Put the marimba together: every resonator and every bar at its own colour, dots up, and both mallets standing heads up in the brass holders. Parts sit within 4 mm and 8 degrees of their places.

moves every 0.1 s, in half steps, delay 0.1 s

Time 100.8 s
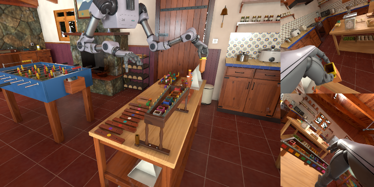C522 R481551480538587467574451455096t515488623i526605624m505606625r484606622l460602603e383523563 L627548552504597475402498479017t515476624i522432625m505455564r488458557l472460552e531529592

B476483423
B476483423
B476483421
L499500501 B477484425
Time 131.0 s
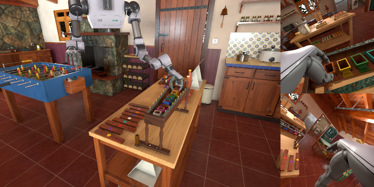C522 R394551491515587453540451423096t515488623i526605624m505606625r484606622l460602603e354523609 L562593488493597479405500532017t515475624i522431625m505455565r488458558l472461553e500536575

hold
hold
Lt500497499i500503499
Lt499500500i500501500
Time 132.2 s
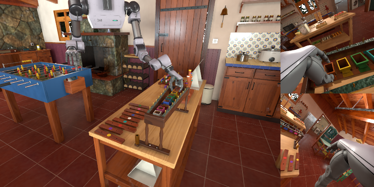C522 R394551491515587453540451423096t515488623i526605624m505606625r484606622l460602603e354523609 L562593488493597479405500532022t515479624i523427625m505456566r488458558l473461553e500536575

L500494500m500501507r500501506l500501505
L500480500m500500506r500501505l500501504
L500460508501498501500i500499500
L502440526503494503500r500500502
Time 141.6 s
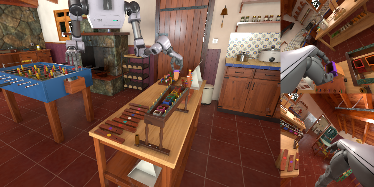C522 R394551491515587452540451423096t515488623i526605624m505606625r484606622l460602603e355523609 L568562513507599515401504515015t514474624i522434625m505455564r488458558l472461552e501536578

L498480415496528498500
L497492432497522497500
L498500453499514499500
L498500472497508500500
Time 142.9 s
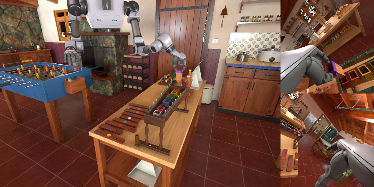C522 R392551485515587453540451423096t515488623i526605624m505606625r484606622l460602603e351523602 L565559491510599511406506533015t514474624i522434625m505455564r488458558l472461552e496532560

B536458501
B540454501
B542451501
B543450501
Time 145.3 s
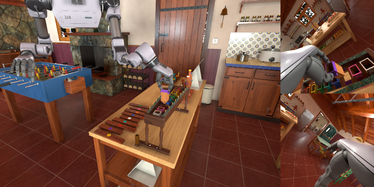C522 R362551426516587453541451423096t515488623i526605624m505606625r484606622l460602603e321523544 L533573433510599511405506531015t515474624i522434625m505455564r488458558l472461552e464534506

L497558500501500499500
L499554499509500495500
L497546497515500492500
L497538494520498490500
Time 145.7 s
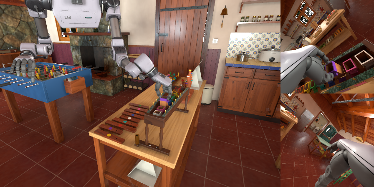C522 R362551426516587453541451423096t515488623i526605624m505606625r484606622l460602603e321523544 L532584433513598517405507532015t515475624i522433625m505455564r488458558l472461552e464533504

L499536496522498488500
L499528496516500491500
L499524499512500495500
L500518500
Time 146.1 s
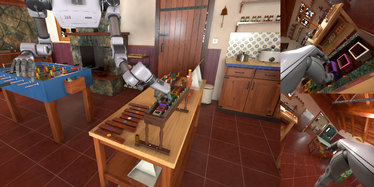C522 R362551426516587453541451423096t515488623i526605624m505606625r484606622l460602603e321523544 L532591433519594530406509532016t515475624i522433626m505455564r488458558l472461552e464529498

L500514500
L500508500
hold
L500500500
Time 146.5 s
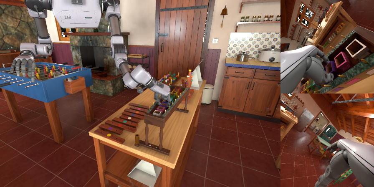C522 R362551426516587453541451423096t515488623i526605624m505606625r484606622l460602603e321523544 L532593433519594530406509532016t515475624i522432626m505455564r488458558l472461552e464529497

hold
Lt501495499i500506499
Lt500498500i500502500
Lt500501500i500499500
hold
Lt500501500i500499500
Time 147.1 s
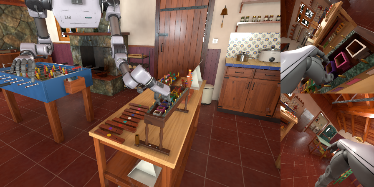C522 R362551426516587453541451423096t515488623i526605624m505606625r484606622l460602603e321523544 L532593433519594530406509532020t515477624i523430626m505455564r488458558l472461552e464529497

Lt500501500i500499500
Lt500503500i500497500
Lt500504500i500496500
Lm500500501r500500501l500500501
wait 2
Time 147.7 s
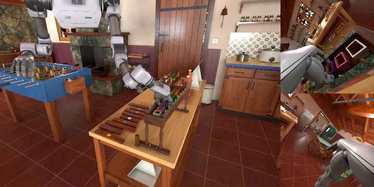C522 R362551426516587453541451423096t515488623i526605624m505606625r484606622l460602603e321523544 L532593433519594530406509532023t515479624i523426626m505455565r488458559l472461553e465529497

Lt501503500m500500501
hold
L499490501t501504500
L499476501
L499454499t500503500
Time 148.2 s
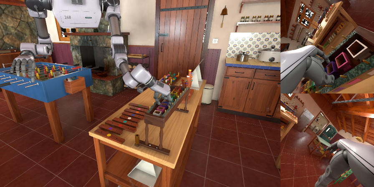C522 R362551426516587453541451423096t515488623i526605624m505606625r484606622l460602603e321523544 L532590433519594530406509532026t516482624i523426626m505455566r488458559l472461553e464529498

L500438500t499500500m500501502r500501502l500501502
L500434500t499498500m500501505r500501504l500501504
L500444500m500500506r500501505l500501504
L500458500m500500505r500501505l500501504
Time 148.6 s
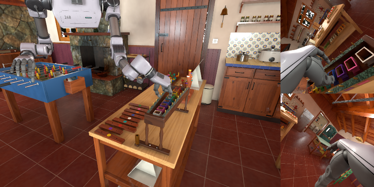C522 R362551426516587453541451423096t515488623i526605624m505606625r484606622l460602603e320523544 L532577433519594529406509532025t515481624i523426626m505456570r489459562l473462557e463530499

L500476500m500500504
L500490500r500501502
Ll500500501
hold
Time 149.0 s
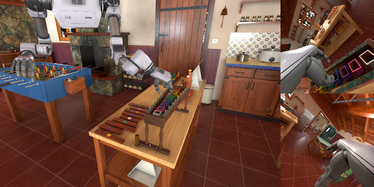C522 R362551426516587453541451423096t515488623i526605624m505606625r484606622l460602603e321523544 L532574433519594530406509532024t515481624i523426626m505456574r489460566l473462559e463530499

hold
Lt500501500i500499500m500500501
Lt500507501i501491501m500499511
Lt500519501i502483501m500490532
Lt501524500i503474499m500461547
Lt500525498i502477498m500441539
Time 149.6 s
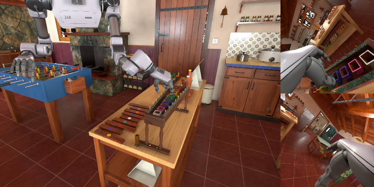C522 R362551426516587453541451423096t515488623i526605624m505606625r484606622l460602603e321523544 L532574433519594530406509532054t515497626i524409627m505447606r489460566l473462559e463530499

Lm500454519
Lt500508498m500474502
Lm500489499
Li500498499
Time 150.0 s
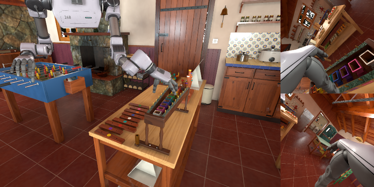C522 R362551426516587453541451423096t515488623i526605624m505606625r484606622l460602603e321523544 L532574433519594530406509532096t515512623i526397625m505398625r489460566l473462559e463530499

Lt500496501i500501500m500502500
L496500501500504500500t500491501i500503500m500508500
L487498504500508500500t500488501i500505500m500511500
L473500509500514503500t500487501i499506499m500511500
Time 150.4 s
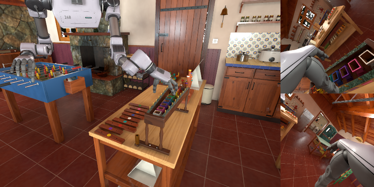C522 R362551426516587453541451423096t515488623i526605624m505606625r484606622l460602603e321523544 L531574433520594529407509534086t515504624i525404627m505403625r489460566l473462559e461531500

L461504511500522506500t500488500i500504498m500511500
L451506515500530508500t500489500m500511500
L445510517500534508500t500489500i500503499m500511500
L444516516500536508500t500489500i499507500m500511500
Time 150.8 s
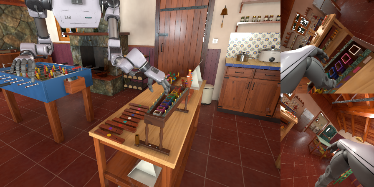C522 R362551426516587453541451423096t515488623i526605624m505606625r484606622l460602603e320523544 L521575436521595525415505553063t515490624i525408625m505416625r489460566l473462559e453536509

L448520515498534510500t500490500i499510500m500510500
L450524516498536510500t500497500i499511500m500505500
L453530516498536507500t500498500i499511500m500504500
L454534515498534507500t500498500i500505500
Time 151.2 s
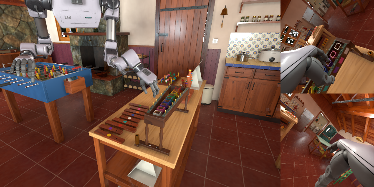C522 R362551426516587453541451423096t515488623i526605624m505606625r484606622l460602603e320523544 L510580439521596518432501573044t515483624i523421626m505425625r489460566l473462559e445539519

L453536513498534510500i500505500
L456538514498534510500i500501500m500501500
L457542515500536508500t500501500
L458542514500536508500t499500500i500501500
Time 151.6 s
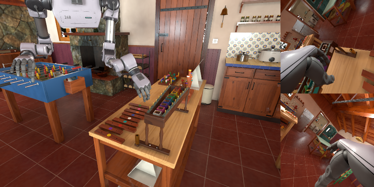C522 R362551426516587453541451423096t515488623i526605624m505606625r484606622l460602603e320523544 L500589442519597513454497589039t515480624i523425625m505427625r489460566l473462559e441540527

L457542512498534510500m500499500
L457542512498534510500t500499500i500502500
L457544515498536510500
L458542514498536510500
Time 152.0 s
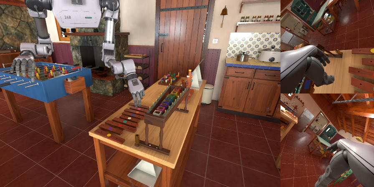C522 R361551426516587453541451423096t515488623i526605624m505606625r484606622l460602603e321523544 L491598444515599507478496598039t515480624i523427625m505426625r489460566l473462559e439540533

L456544514498536510500
L456544514500536508500
L458542514500534508500
L460542512498534510500
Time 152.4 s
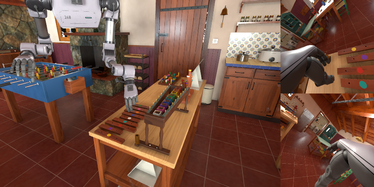C522 R362551426516587453541451423096t515488623i526605624m505606625r484606622l460602603e321523544 L480608448510599503508496600039t515480624i523427625m505426625r489460566l473462559e440541537

L458542511498536510500
L457542512498536510500
L457542512498534510500
L460544512500532508500
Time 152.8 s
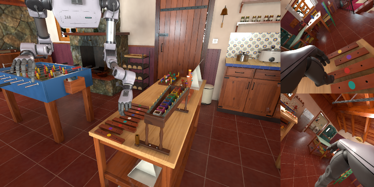C522 R362551426516587453541451423096t515488623i526605624m505606625r484606622l460602603e321523544 L472616450505600500531498595039t515480624i523427625m505426625r489460566l473462559e442541537

L464546511500532508500
L474548507500524506500
L486550505500512503500
L493538501500504503500
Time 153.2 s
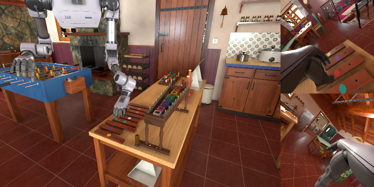C522 R362551426516587453541451423096t515488623i526605624m505606625r484606622l460602603e321523544 L466627451501600500547500588039t515480624i523427625m505426625r489460566l473462559e445541534

L499522501
L501508499
hold
L499502501
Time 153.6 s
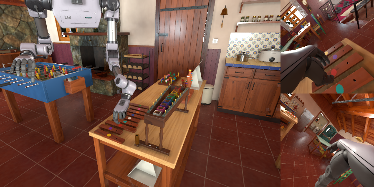C522 R362551426516587453541451423096t515488623i526605624m505606625r484606622l460602603e321523544 L466630451500600500547500588039t515480624i523427625m505426625r489460566l473462559e447541532

hold
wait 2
L500510500
L500524500
L501534499
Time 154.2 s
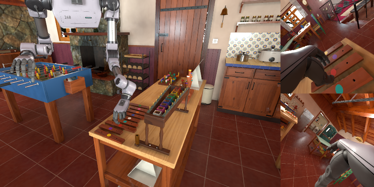C522 R362551426516587453541451423096t515488623i526605624m505606625r484606622l460602603e321523544 L466631452500600500547500588039t515480624i523427625m505426625r489460566l473462559e447541531

L503540500500498500500
L501534501
L500522500
L500512500
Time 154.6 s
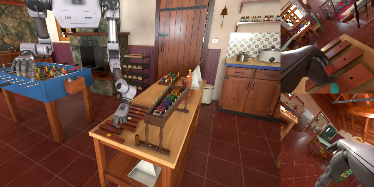C522 R362551426516587453541451423096t515488623i526605624m505606625r484606622l460602603e321523544 L466639452500600500547500589038t515480624i523427625m505426625r489460566l473462559e450541527

hold
hold
Lt500499500i500502500m500501500
Lt500495500i500505500m500504500
hold
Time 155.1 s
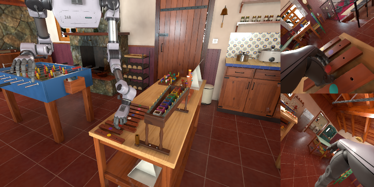C522 R362551426516587453541451423096t515488623i526605624m505606625r484606622l460602603e321523544 L466640452500600500547500588037t515479624i523428625m505427625r489460566l473462559e450541527

Li499506500m500504500
Lt500501500i500501500m500501500
Lt500494499i500504499m500502500l500500499
Lt501487497i500506498m500505498r500500497l500500497
Lt502481495i499509497m500507497
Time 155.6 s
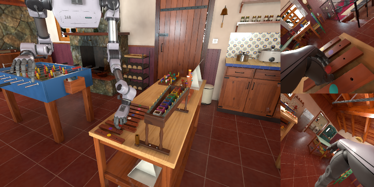C522 R362551426516587453541451423096t515488623i526605624m505606625r484606622l460602603e321523544 L466640452500600500547500589031t515477624i522431626m505430625r489460566l473462559e450541527

Lr500500497
Li499509498m500507498r500500497l500500498
Ll500500498
Lr500500497l500500498
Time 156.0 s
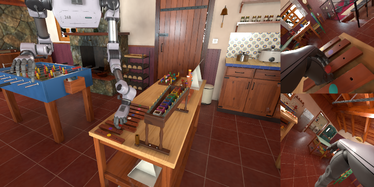C522 R362551426516587453541451423096t515488623i526605624m505606625r484606622l460602603e321523544 L466640452500600500547500588029t515475624i522431625m505431625r489460561l473462556e450541527

Li499510498r500499497l500500498
L500498500
L500486500r500499498l500499498
L501470501
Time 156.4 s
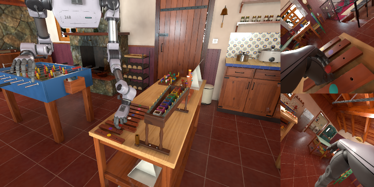C522 R362551426516587453541451423096t515488623i526605624m505606625r484606622l460602603e321523544 L466639452500600500546500589029t515475624i522431625m505431625r488459558l473462553e450541527

L511446506r500499498l500499498
L524422511
L537408517
L544406522r500499499l500499499
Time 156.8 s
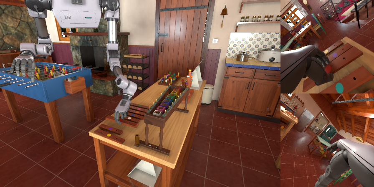C522 R362551426516587453541451423096t515488623i526605624m505606625r484606622l460602603e320523544 L469626453500600500546500589029t515475624i522431625m505431625r488458556l473461552e448541537

L551404524
L553404525
L553406525
L554404524
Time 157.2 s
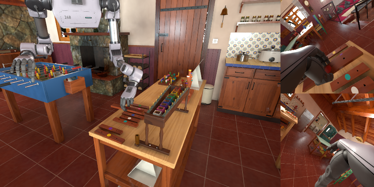C522 R362551426516587453541451423096t515488623i526605624m505606625r484606622l460602603e320523544 L480605458500600500546500589029t515475624i522431625m505431625r488457556l472460551e456541548

L561408528
L568418530
L575428534
L582436536
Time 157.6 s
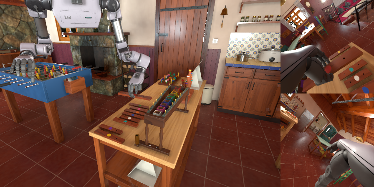C522 R362551426516587453541451423096t515488623i526605624m505606625r484606622l460602603e320523544 L494586464500600500547500589029t515475624i522431626m505431625r488457555l472460551e476536559

L589448541
L594460544
L598474545500500500500
L601484546
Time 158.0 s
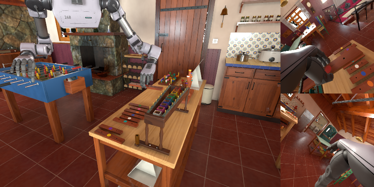C522 R362551426516587453541451423096t515488623i526605624m505606625r484606622l460602603e320523544 L513576473500600500547500588029t515475624i522431626m505431625r488457555l472460551e503518570

L604492548
L600498547
L603500547
L604500548
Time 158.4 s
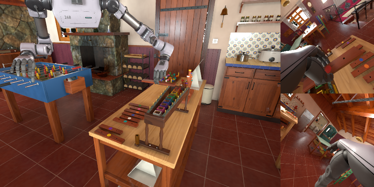C522 R362551426516587453541451423096t515488623i526605624m505606625r484606622l460602603e320523544 L534575483500600500547500588029t515475624i522431626m505431625r488457555l472460551e518499573

L603500547
L603502547
L597506544
L582512539
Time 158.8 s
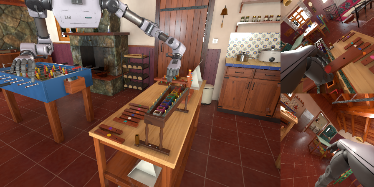C522 R362551426516587453541451423096t515488623i526605624m505606625r484606622l460602603e320523544 L559575494500600499547500588029t515475624i522431626m505431625r488457555l472460551e522495568

L556524525
L529532514
L508528503
L501516501
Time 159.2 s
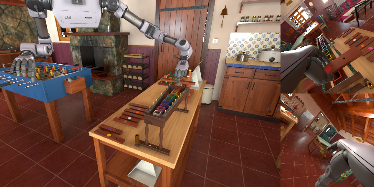C522 R361551426515587453541451423096t515488623i526605624m505606625r484606622l460602603e321523544 L567580498500600499547501588029t515475624i522431626m505431625r488457555l472460551e521501561

hold
hold
hold
hold
hold
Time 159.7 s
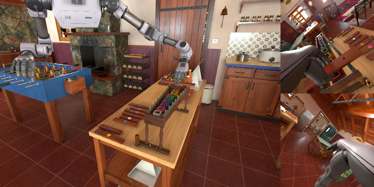C522 R362551426516587453541451423096t515488623i526605624m505606625r484606622l460602603e321523544 L567582498500600500547500588029t515475624i522431626m505431625r488457555l472460551e521502561

L500502500
L500508500
L500510500499500501500
L501510501
L501510501
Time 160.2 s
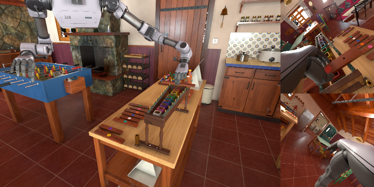C522 R362551426516587453541451423096t515488623i526605624m505606625r484606622l460602603e321523544 L567583498500600499547501588029t515475624i522431626m505431625r488457555l472460551e520503559

L500512500
L499512501
L500512500
L501510499
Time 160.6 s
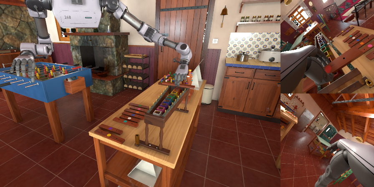C522 R362551426516587453541451423096t515488623i526605624m505606625r484606622l460602603e321523544 L567586498500600499547501588029t515475624i522431626m505431625r488457555l472460551e520505558

L501510499
L500510500
L500510500
L500508500
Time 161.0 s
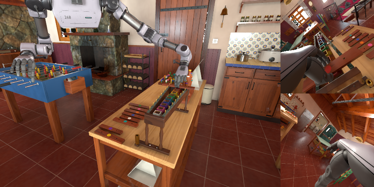C522 R362551426516587453541451423096t515488623i526605624m505606625r484606622l460602603e321523544 L567589498500600499547501588029t515475624i522431626m505431625r488457555l472460551e519507556

L500506500
hold
L500500500
hold
L500500500
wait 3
Lt501491499i500506499m500504499
Lt500499500i500501500m500501500
Lt500501500i500499500m500499500
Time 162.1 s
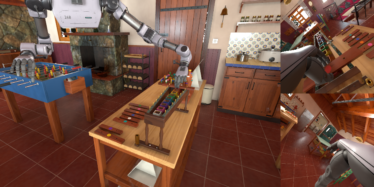C522 R362551426516587453541451423096t515488623i526605624m505606625r484606622l460602603e321523544 L567589498500600499547501588033t515477624i523429626m505429625r488457555l472460551e519507555

hold
Lt500500499i500499500m500499500
Lt500501500i500499500m500499500
Lt500502500i500497500m500497500
Lt500502500i500498500
Li500498500m500499500r500501502l500501502
Lt500501500r500501505l500501504
